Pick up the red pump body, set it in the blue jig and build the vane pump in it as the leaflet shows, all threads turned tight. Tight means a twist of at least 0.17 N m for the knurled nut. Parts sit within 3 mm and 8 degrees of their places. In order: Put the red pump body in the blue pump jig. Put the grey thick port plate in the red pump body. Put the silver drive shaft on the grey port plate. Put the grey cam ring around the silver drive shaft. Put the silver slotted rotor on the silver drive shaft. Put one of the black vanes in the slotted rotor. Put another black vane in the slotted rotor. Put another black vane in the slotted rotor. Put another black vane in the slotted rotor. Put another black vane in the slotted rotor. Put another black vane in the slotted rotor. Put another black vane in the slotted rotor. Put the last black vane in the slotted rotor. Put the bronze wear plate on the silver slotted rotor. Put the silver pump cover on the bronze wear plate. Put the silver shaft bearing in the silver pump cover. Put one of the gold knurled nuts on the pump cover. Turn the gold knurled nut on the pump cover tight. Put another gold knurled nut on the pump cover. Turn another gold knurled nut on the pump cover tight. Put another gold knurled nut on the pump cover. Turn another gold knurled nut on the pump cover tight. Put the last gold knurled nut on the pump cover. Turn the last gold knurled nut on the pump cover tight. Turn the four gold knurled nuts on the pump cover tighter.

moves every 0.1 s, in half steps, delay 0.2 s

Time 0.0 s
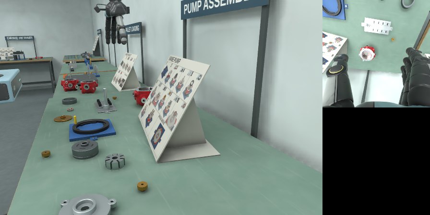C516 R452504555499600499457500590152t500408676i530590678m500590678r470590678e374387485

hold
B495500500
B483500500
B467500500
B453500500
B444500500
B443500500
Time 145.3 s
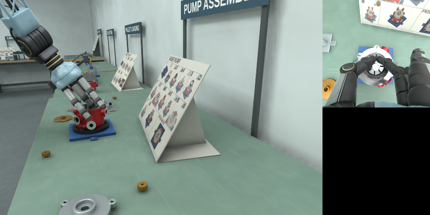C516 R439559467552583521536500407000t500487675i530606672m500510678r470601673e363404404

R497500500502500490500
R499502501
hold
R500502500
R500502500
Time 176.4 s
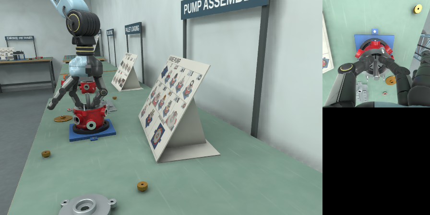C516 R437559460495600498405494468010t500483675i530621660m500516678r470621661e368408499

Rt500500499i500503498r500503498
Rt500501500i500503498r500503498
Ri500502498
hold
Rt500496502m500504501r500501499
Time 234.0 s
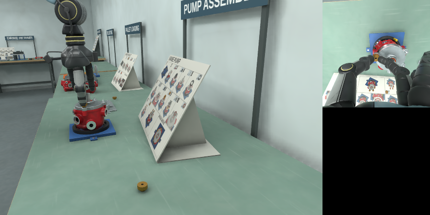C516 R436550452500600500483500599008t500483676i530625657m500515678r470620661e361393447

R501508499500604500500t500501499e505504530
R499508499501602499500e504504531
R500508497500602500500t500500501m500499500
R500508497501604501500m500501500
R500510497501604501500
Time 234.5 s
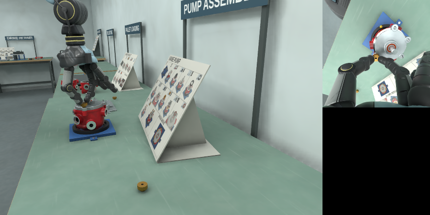C516 R436550452501600500565499576008t500483675i530625657m500515678r470620661e361393455

R499508499500604500500t500501501
R499508499500602500500m500500501
R499508499500602500500m500499501
R500508497501604501500
R499508499501606501500
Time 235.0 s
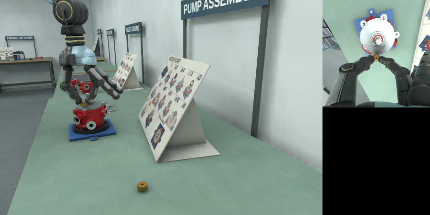C516 R436550452500600500600500497008t500484676i530625657m500515678r470620661e361393462

R499508499500606500500
R499510499500606500500
R499510499501608501500
R499510499501608501500
R497508500499608501500t500500498m500499500
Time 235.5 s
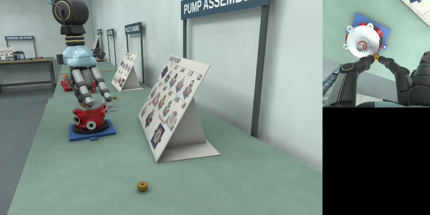C516 R436550452501600500559500419008t500483677i530625657m500515678r470620661e361394471

R497508500499606501500
R497510500501606501500t500500497e508520557
R497508500501608501500m500499501e507520558
R497508503500608500500e507522558
R498506504500608500500t500502500m500501502e505522557
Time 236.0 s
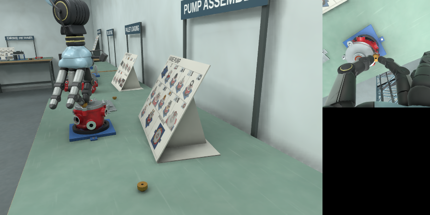C516 R436551452500600500471500404008t500482675i530625657m500514677r470620661e362397482

R500506503500606500500t500501503m500501501
R500506503500606500500t500502504m500502501
R500508503501606499500t500503504
R500508503501578499500m500503501
R499508501501538501500m500502502
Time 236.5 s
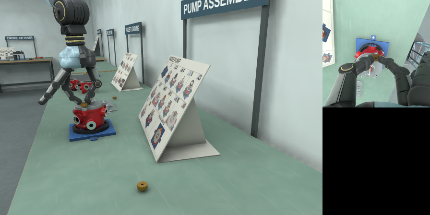C516 R436550452500600500406500465008t500484677i530625657m500515678r470620661e363403496

Rt500500499
hold
hold
R497504500500460500500
R499496501499416501500
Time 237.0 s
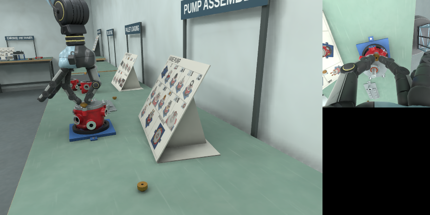C516 R436550452500600500401500490008t500485677i530625657m500516679r470620661e363406501

R499494499499394501500
R500496500500394500500t500498498m500497497
R500498500500396500500t500497498m500497498
R501498499499396499500
R500500500499396499500t500499500
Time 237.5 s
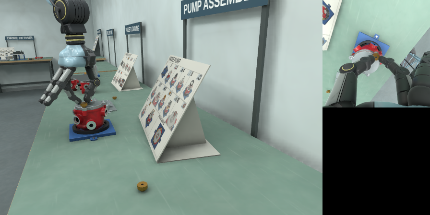C516 R436550452500600500434500425008t500484676i530625657m500515678r470620661e362400491

R500500500500396500500
R500500500500396500500t500501501
R501498501500396500500
R499500501500396500500
R500500500499398501500
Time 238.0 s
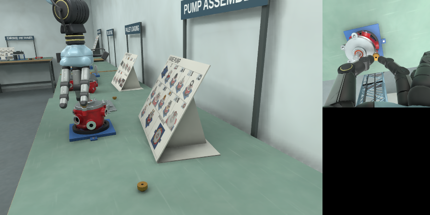C516 R436550452500600500520500402008t500482676i530625656m500514678r470620661e361396478

R501500499500400500500
R500500500500400500500
R499500499500400500500
R500500500500400500500
R500500500500400500500
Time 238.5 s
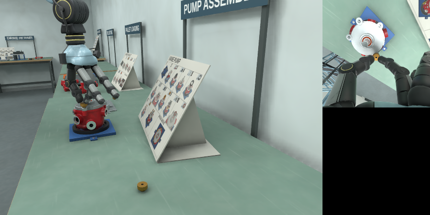C516 R436550452500600500590500455008t500483676i530625656m500514678r470620661e361394468

R500500500500400500500
R500500500500402500500
R500500500500402500500e500498479
R500500500499400499500
R499500501499400499500
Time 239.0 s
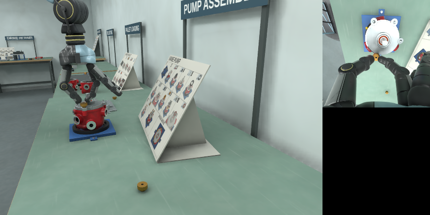C516 R436549452500600500591500541008t500483676i530625656m500514678r470620661e360393460

R499500499499400501500
R499500499499400501500
R500500500500400500500
R499500501500402500500
R500500500500402500500
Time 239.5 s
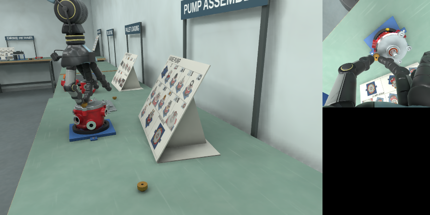C516 R436550452500600500525500597008t500483676i530625656m500515678r470620661e360392453

R500504500500400500500
R500506500500400500500
R500508500500450500500
R500508500500526500500
R500510500500582500500t500501500
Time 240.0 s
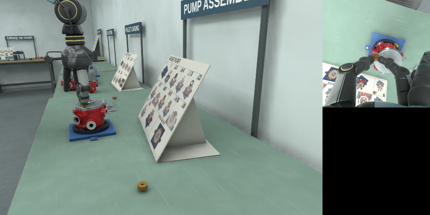C516 R436550452500600500443500582008t500483676i530625656m500514678r470620661e361393446

R500510500500602500500m500500501
R501508499500604500500
R500508500500604500500m500501502
R500508500500604500500m500500502
R500508500500604500500
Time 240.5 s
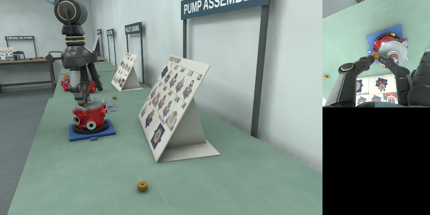C516 R436550452500600500509500600008t500483676i530625656m500515678r470620661e361393450

R499508499500604500500
R500510497501602501500
R500510497501602501500
R499510499500604500500m500500499
R499508499500604500500t500499500
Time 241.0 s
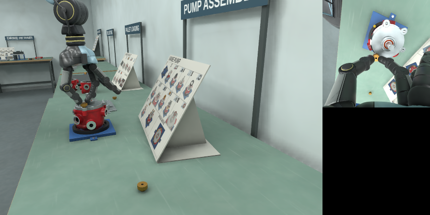C516 R436550452500600500583500556008t500484676i530625656m500515679r470620661e361393458

R499508499500604500500m500500498e506508543
R499508499501602501500m500499499
R499508499500604500500t500499501m500498500
R499506499500606500500m500497501
R499506499500608500500
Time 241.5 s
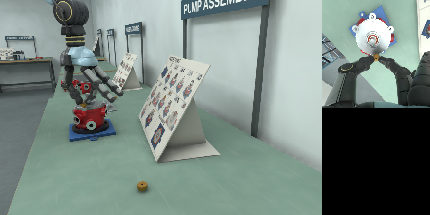C516 R436551452500600500596500471009t500483675i530625656m500516677r470620661e361394466

R497508500501608501500
R497508500501606501500
R499508501500606500500t500501500m500500501
R499508501500608500500
R499508501500608500500
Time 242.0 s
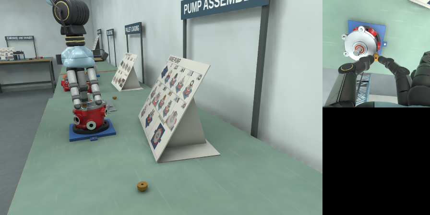C516 R436550452500600500535500406009t500483676i530625656m500515678r470620661e362396475

R499508501501608501500t500501500m500499501
R499508501501606501500t500502500e508524563
R499508501500606500500
R499508501500606500500
R499508501500608500500t500500499m500500499
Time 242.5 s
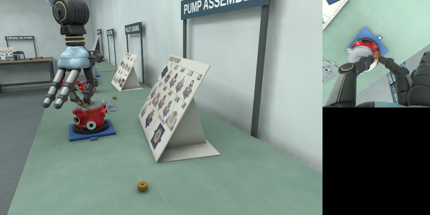C516 R436551452500600500446500416008t500483676i530625656m500515678r470620661e363399488

R499508501501608501500
R500508503500596500500
R501506501500558500500
R500506500500522500500t500501501m500500501
R500506500m500499502
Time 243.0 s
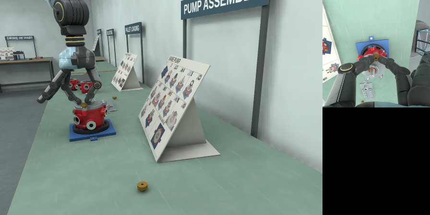C516 R436551452500600500401500487009t500483675i530625656m500515677r470620661e364406503

hold
R499506501500500500500
R500502500500470500500
R500496500500430500500
R500494500500402500500
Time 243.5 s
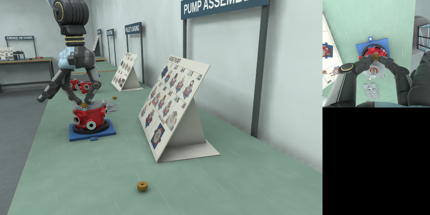C516 R436551452500600500401500489008t500483676i530625656m500514678r470620661e364407504

R500494500500394500500m500500499
R503498500499394499500t500501499m500500498
R503498500499396499500t500500499
R500500500500398500500m500501500
R500498500500396500500t500499500
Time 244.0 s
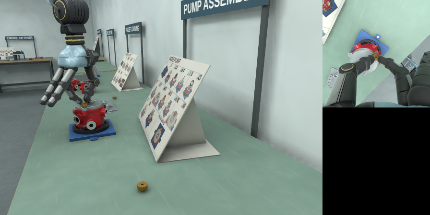C516 R436550452500600500444500417007t500484676i530625656m500514678r470620661e362400491

R500500500500396500500m500500501
R500498500499396499500
R500500500499398499500
R500500500500396500500
R499500499499398501500
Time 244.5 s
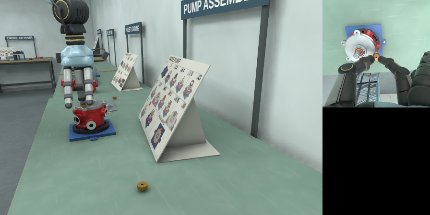C516 R436550452501600500533500405008t500483675i530625656m500515678r470620661e361396478

R500500500499400501500
R500500500500400500500
R500500500500400500500
R500500500500400500500
R499498501500402500500
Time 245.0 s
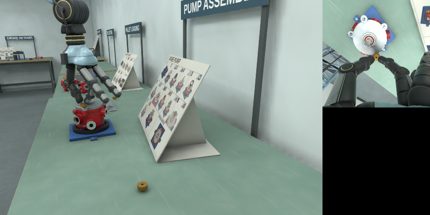C516 R436550452500600500594500467008t500483675i530625656m500515678r470620661e361394468

R500500500500402500500
R499500499500400500500e500498476
R500500500499400501500
R499500501499400501500
R500500500500400500500
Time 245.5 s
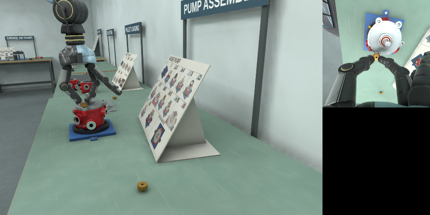C516 R436550452500600500585500552008t500483675i530625656m500515678r470620661e360393460

R500500497500400500500
R500500500500402500500
R500500500500402500500
R500500500500400500500
R499502499499400499500
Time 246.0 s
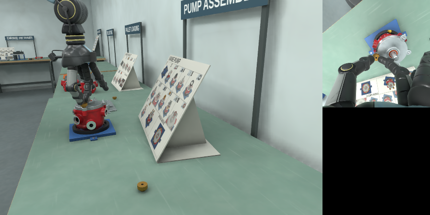C516 R436550452500600500514500599008t500483675i530625656m500515678r470620661e360392453

R500506500499400499500
R500508500500430500500
R500508500500502500500
R500510500500568500500t500500501
R500510500500598500500
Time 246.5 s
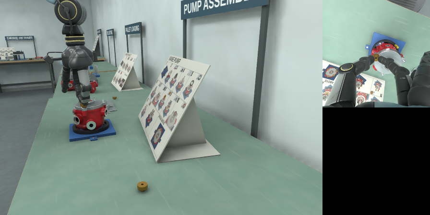C516 R436550452500600500443500582008t500483675i530625656m500515678r470620661e361393446

R500508500501604501500
R500508500501604501500t500500501
R500508500500604500500
R500508500500604500500m500499501
R500508500500604500500
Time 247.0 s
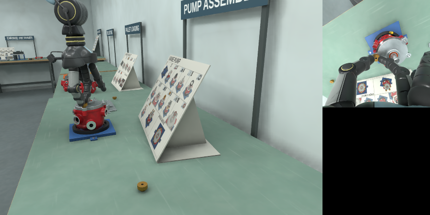C516 R436550452500600500522500598008t500484676i530625656m500515678r470620661e361393452

R499508499500604500500
R499510499500602500500e505506539
R499510499501602499500e506506540
R499510499501604501500t500499500m500499500e506508537
R499508499501604501500t500499499m500499499e508508536
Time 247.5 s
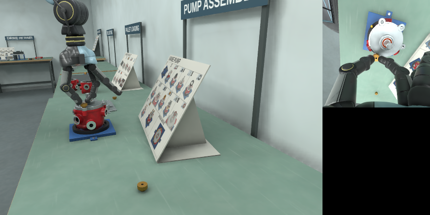C516 R436550452500600500589500545008t500484676i530625656m500515678r470620661e361393460

R499508499500604500500m500498499
R499508499500604500500t500498499
R499508499500604500500
R499508499501606501500t500499500m500497500
R497506500501608501500
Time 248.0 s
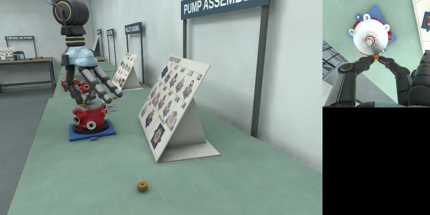C516 R436551452500600500591500458009t500483675i530625656m500515678r470620661e361394469

R497506500501608501500
R497506500500606500500
R496508501500606500500t500502502m500501501
R497506503501608501500t500503502
R497506503501608501500t500504502m500502502e507522558
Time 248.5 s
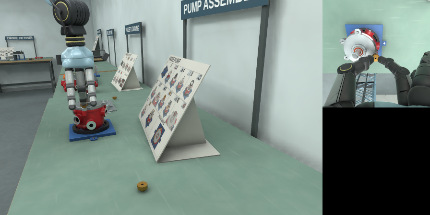C516 R436551452500600500522500402009t500482675i530625656m500514677r470620661e362397479

R499508501500606500500t500504502
R499508501500606500500t500503501m500501502
R497510500501608501500m500499501
R497510500501608501500
R497510500500606500500
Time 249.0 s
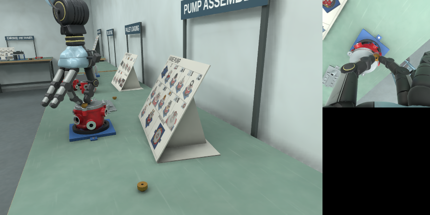C516 R436550452501600500435501424008t500485678i530625656m500516679r470620661e363401492

R499510501500602500500
R499510501500570503500
R499510501500532503500
hold
hold
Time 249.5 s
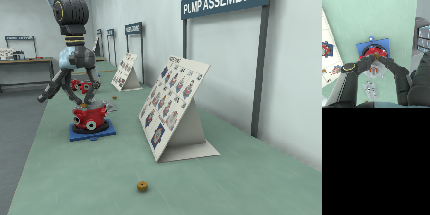C516 R436550452500600500401500489007t500485678i530625656m500515679r470620661e364408505

hold
R499504501500458500500
R499498501500416500500e493472456
R497496500500394500500
R499498501499394501500t500497497m500498498
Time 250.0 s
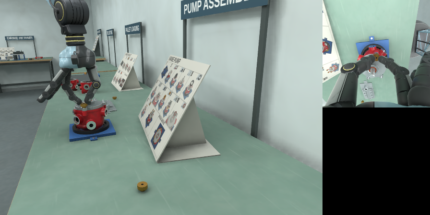C516 R436550452500600500404500472007t500485678i530625656m500516679r470620661e364407504

R499500501499396501500t500492497m500500498
R501500499500396500500t500492497m500499498
R501498499500396500500t500497499m500501500
R500498500500396500500t500502500
R500500500499396499500t500504501
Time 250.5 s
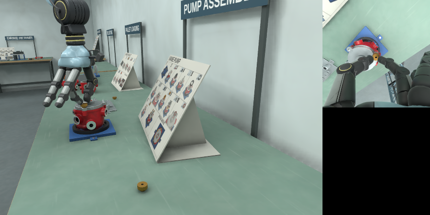C516 R436550452500600500465500406011t500480675i530626656m500514677r470620661e362400490

R500500500500396500500
R500500500500398500500
R500498500500398500500
R500500500500398500500
R500500500500400500500
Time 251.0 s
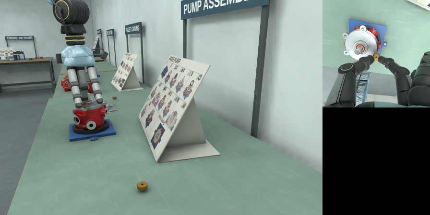C516 R436550452500600500554500416009t500483676i530626656m500515678r470620661e361396477

R500500500500400500500
R500500500500400500500
R499500499500400500500
R500500500500400500500
R500500500499402499500
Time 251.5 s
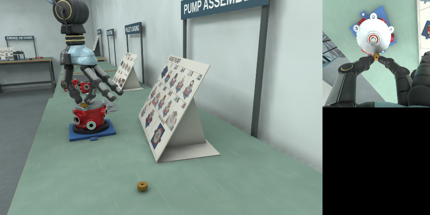C516 R436550452500600500599500490008t500483676i530626656m500515678r470620661e361394467

R500500500499402499500e498498477
R500500500499400501500
R500500500499400501500
R500500500500400500500
R499500499500400500500
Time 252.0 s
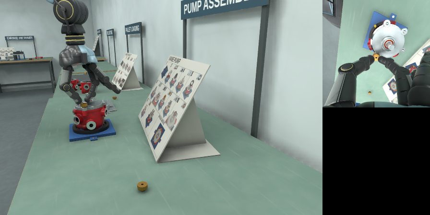C516 R436550452500600500571500571008t500483676i530626656m500515678r470620661e360393460

R499500499500400500500
R500500500500402500500
R500500500500402500500
R500504500499400499500
R500506500499400499500
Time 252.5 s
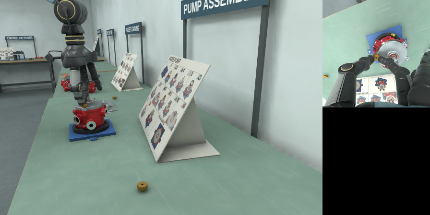C516 R436550452500600500491500600008t500483676i530626656m500515678r470620661e360392452

R500508500500450500500
R500508500501526501500
R500510500500582500500m500499501
R500508500500602500500t500500501
R500508500500604500500
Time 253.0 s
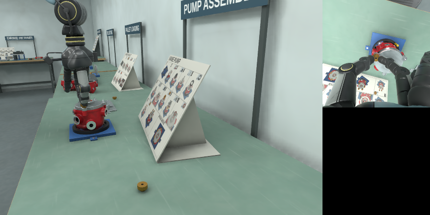C516 R436551452500600500457500590008t500483676i530626656m500515678r470620661e361393448

R500508500501604501500t500501501
R499508499501604501500e505504539
R499510499500604500500
R500510500500602500500
R500510500500602500500
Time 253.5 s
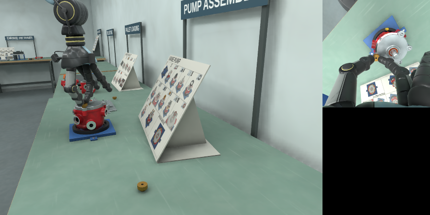C516 R436551452500600501544499590008t500484676i530626656m500515678r470620661e361393455

R499510499501604501500
R499510499501604501500
R499510499501604501500
R499510499500604500500
R499510499500606500500
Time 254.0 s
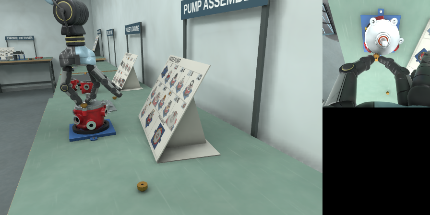C516 R436551452500600501597500523008t500484676i530626656m500515678r470620661e361394463

R499510499500606500500
R499510499501608501500
R497510500501608501500
R497510500501608501500t500499499m500500499e507516553
R497508500500606500500t500499498m500499499
